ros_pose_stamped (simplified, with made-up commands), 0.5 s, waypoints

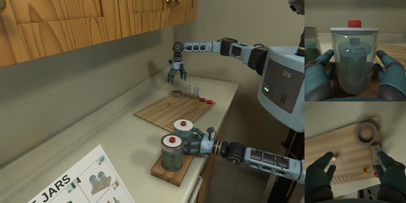R 416 -585 157, 0 1 -100, -84 -54 -1, 100, tips 18 -58 131, 19 58 131, -19 58 131, -19 -58 131. L 447 -46 82, 87 -49 0, -49 -87 0, 97, tips 19 56 131, 19 -56 131, -19 -56 131, -19 56 131. Base. Camera 576 637 622, 1 -89 -46, -100 0 -3
right_pose: {position: {x: 0.4155, y: -0.5849, z: 0.1567}, orientation: {x: -0.879, y: 0.477, z: 0.003, w: 0.005}}
right_gripper: {position: 0.0999}
right_thumb: {thumb_x: 0.0183, thumb_y: -0.0579, thumb_z: 0.1311}
right_index: {index_x: 0.0186, index_y: 0.0583, index_z: 0.1312}
right_middle: {middle_x: -0.0186, middle_y: 0.0583, middle_z: 0.1312}
right_ring: {ring_x: -0.0186, ring_y: -0.0577, ring_z: 0.1313}
left_pose: {position: {x: 0.4470, y: -0.0462, z: 0.0815}, orientation: {x: 0.684, y: -0.181, z: 0.684, w: 0.178}}
left_gripper: {position: 0.0966}
left_thumb: {thumb_x: 0.0185, thumb_y: 0.0563, thumb_z: 0.1311}
left_index: {index_x: 0.0186, index_y: -0.0564, index_z: 0.1314}
left_middle: {middle_x: -0.0186, middle_y: -0.0563, middle_z: 0.1312}
left_ring: {ring_x: -0.0186, ring_y: 0.0560, ring_z: 0.1312}
base: {forward: 0.0000, left: 0.0000, turn_left: 0.000}

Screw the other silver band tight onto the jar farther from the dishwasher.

right_pose: {position: {x: 0.4051, y: -0.6561, z: 0.0746}, orientation: {x: -0.904, y: 0.427, z: 0.001, w: 0.000}}
right_gripper: {position: 0.0996}
right_index: {index_x: 0.0186, index_y: 0.0585, index_z: 0.1312}
right_middle: {middle_x: -0.0186, middle_y: 0.0576, middle_z: 0.1312}
left_pose: {position: {x: 0.4470, y: -0.0463, z: 0.0818}, orientation: {x: 0.684, y: -0.182, z: 0.683, w: 0.180}}
left_gripper: {position: 0.0965}
left_thumb: {thumb_x: 0.0185, thumb_y: 0.0564, thumb_z: 0.1310}
left_index: {index_x: 0.0186, index_y: -0.0565, index_z: 0.1314}
left_middle: {middle_x: -0.0186, middle_y: -0.0564, middle_z: 0.1312}
left_ring: {ring_x: -0.0186, ring_y: 0.0566, ring_z: 0.1311}
base: {forward: -0.0001, left: 0.0001, turn_left: 0.000}
